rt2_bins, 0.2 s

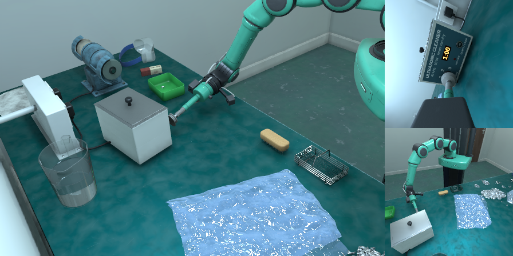R 668 40 56, 56 80 -22, 19 -38 -91, 40. Camera 382 946 704, 19 -79 -59, -98 -18 -8

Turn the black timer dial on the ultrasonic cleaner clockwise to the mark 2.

0 137 141 123 128 128 129 0
